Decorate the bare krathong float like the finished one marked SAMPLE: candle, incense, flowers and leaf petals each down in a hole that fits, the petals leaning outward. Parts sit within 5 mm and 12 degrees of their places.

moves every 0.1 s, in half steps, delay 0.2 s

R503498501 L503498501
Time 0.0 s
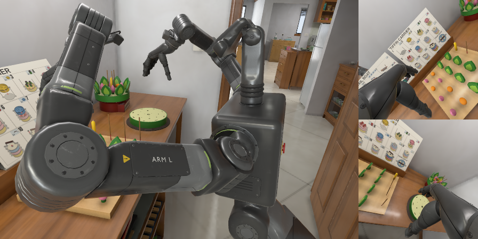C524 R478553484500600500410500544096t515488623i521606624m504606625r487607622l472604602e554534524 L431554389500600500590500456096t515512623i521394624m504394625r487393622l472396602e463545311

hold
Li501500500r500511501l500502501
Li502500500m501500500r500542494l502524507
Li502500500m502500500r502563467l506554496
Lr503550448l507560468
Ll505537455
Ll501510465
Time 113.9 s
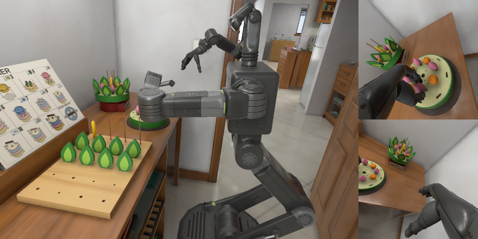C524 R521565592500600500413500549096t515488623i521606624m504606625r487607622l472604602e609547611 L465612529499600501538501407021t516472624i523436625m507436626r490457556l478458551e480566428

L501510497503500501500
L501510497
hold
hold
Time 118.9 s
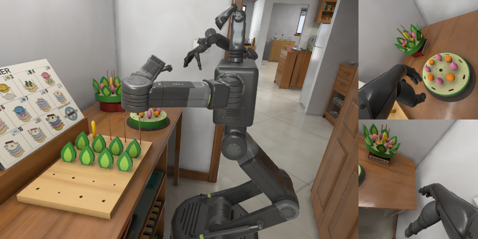C524 R525565615500600500419500559096t515488623i521606624m504606625r487607622l472604602e615546623 L460593517500600500569500428031t515476625i524430625m507430625r490460566l478461560e468554420

hold
L498480482500502500500t500496500i500503500m500503500
L498464461499506498500t500495500i500505500m500505500
L496462421498516497500i500505500
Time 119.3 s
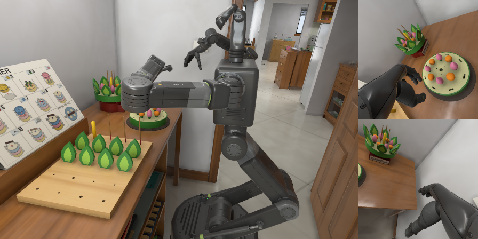C524 R525565615500600500419500559096t515488623i521606624m504606625r487607622l472604602e615546623 L460592516500600500569500428029t516475625i524431625m507431625r490460566l478461560e468554419

L497476391494526494500t500495499i500502500m499502500
L494488372491534494500t499499500i500501500m500501500
L495496369490540492500m500501500
L493500370488542493500
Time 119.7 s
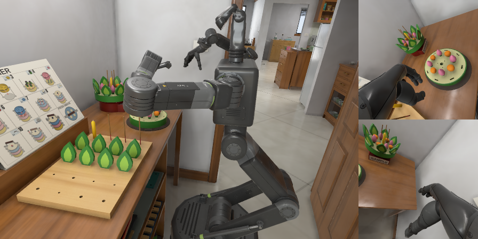C524 R525565614499600500419500559096t515488623i521606624m504606625r487607622l472604602e614546623 L459587500502600497560496420020t516470624i524435625m506435625r490460566l478461560e477553401

L494502372488544493500e571506419
L495502369487544494500e571502429
L495500369488542496500e567502441
L495502369488542496500e560504453
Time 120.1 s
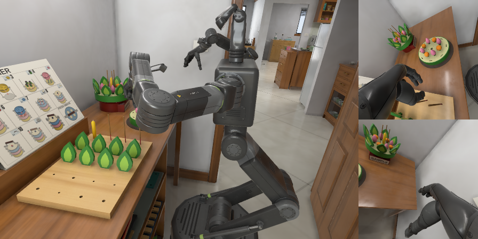C524 R525565614499600500419500559096t515488623i521606624m504606625r487607622l472604602e615546623 L458587470504599488530487406020t515471625i524435625m506436625r490460566l478461560e491555384

L495506369486542497500e554504462
L495516374486544497500e552504466
L495532376486542500500
L494556396488536501500
